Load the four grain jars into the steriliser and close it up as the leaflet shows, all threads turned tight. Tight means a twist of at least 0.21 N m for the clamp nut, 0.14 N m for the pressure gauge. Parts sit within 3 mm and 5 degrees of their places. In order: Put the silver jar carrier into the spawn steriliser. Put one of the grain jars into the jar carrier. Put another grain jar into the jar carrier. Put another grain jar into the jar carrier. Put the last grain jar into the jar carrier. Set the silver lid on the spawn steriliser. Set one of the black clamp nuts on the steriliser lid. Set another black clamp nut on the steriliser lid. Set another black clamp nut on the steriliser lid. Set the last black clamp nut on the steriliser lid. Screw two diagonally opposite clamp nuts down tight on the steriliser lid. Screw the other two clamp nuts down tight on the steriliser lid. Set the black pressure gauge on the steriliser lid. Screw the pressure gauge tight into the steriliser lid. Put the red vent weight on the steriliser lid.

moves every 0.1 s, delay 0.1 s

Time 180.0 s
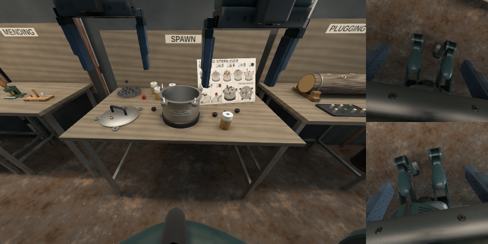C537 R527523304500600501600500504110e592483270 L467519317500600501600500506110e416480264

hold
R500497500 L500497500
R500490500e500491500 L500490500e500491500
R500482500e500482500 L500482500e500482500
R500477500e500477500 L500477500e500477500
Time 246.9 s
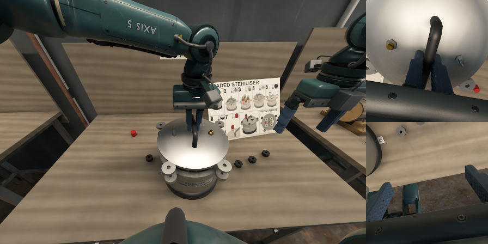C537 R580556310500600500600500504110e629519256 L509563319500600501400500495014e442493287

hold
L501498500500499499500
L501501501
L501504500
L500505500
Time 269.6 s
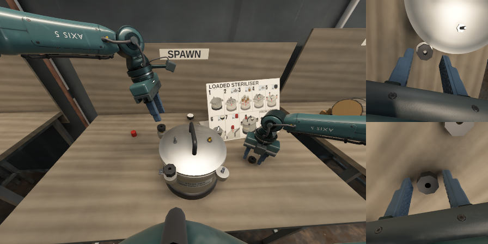C537 R578620331500600500585500448047e623536277 L482562335526597498491500400041e413502286

hold
hold
R500500500500500500460
R500500500500500500460
R500500500500500500460
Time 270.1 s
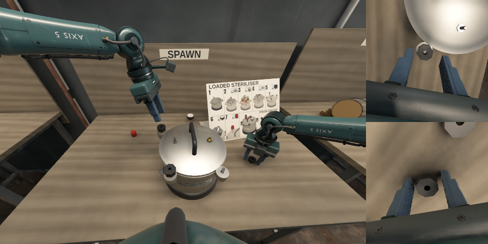C537 R578620331500600500585500448038e623538277 L482563335526597498491500400041e413502286

R500500500500500500467
hold
hold
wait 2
R500485500500498500500
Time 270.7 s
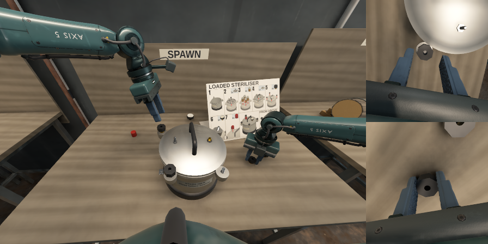C537 R578620331500600500585500448029e623538277 L482562335526597498491500400041e413502286

R498469499500494500500
R493455496500486500500
R487449491500479500500
R478449485500476500500
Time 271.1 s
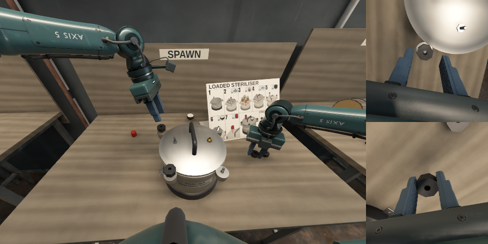C537 R576606330500600501592500460029e624535274 L482562335526597498491500400041e413502286

R469454479500476500500e495481501
R462461475499477500500
R458466473499478500500
R455468472500478500500
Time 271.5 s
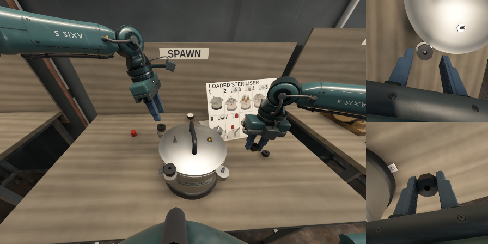C537 R563587321500600501600500494029e623527274 L482562335526597497491500400041e413501286

R455469472500478500500
R456469471499478500500e477475517
R456469471499478500500
R455472471500476500500
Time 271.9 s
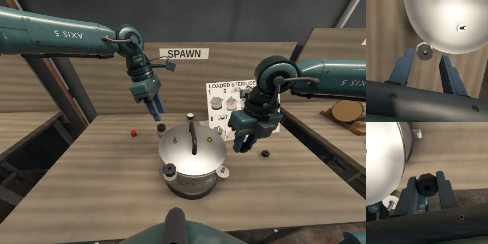C537 R544573309500600500596499526029e615518281 L482562335526597498491500400041e413502286

R457480472500475501500
R467498479499476501500e475489516
R479514487499480501500
R490514495500488501500
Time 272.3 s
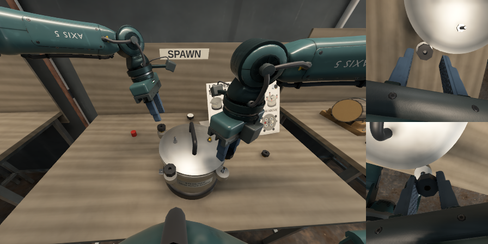C537 R528569298500600500581500558029e603510288 L482562335526597498491500400041e413502286

hold
hold
R500500500
R501500499
R503501495
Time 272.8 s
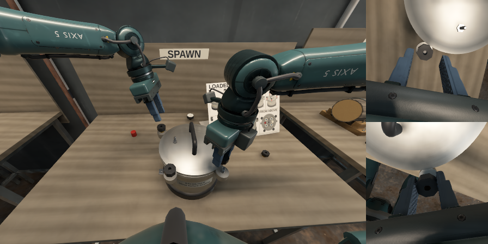C537 R526571297499600501577500563029e601511290 L482562335526597498491500400041e413502286

R506502492500500499500
R505505494
R503508497
R501509499499500500500
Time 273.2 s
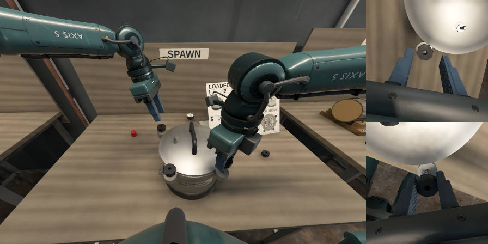C537 R528572295500600501577499564029e603512289 L482562335526597498491500400041e413502286

R500510500
R500511500
R500511500
R500507500
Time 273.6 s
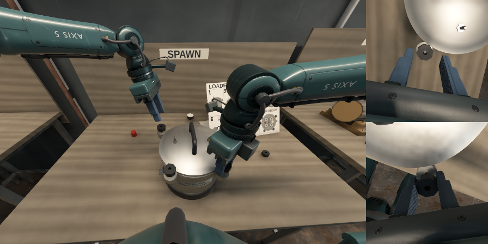C537 R528576295500600500577500564029e603514290 L482562335526597498491500400041e413502286

hold
hold
R500501499500500500512
hold
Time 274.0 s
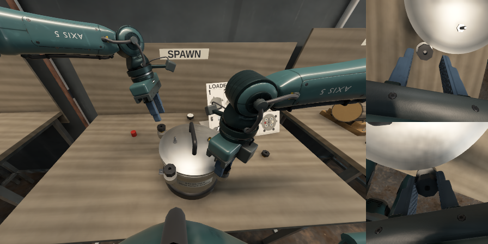C537 R528578295500600500577500564029e603514291 L482562335526597498491500400041e413502286

hold
hold
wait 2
R500486501500501500500
R503473503500505500503e504488490
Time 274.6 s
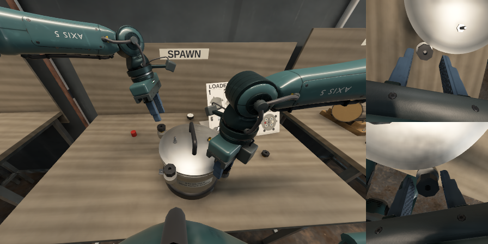C537 R528578295500600500577500564041e603514291 L482562335526597498491500400041e413502286

R516472511500515500500e515491482
R532481520500526500504e526501476
R543497527500529500500e532513476
R546511530500527500500e531521478
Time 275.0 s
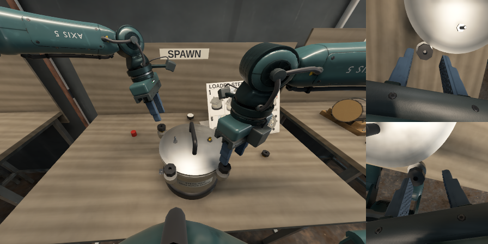C537 R535568299500600500589500546046e609512284 L482562335526597498491500400041e413501286

R546520530500524500500e527523479
R546522530500523500503e523522480
R547522531500523500500e519521482
R547522531500523499500e515518485
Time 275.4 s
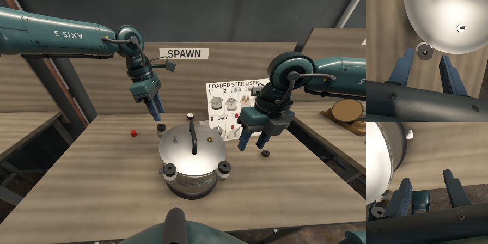C537 R554574312499600500599501511049e621521275 L482562335526597498491500400041e413502286

R546523531500522499500e512516488
R546522531501522500504e509514490
R546523530501523500500e506511493
R545524530500523500500
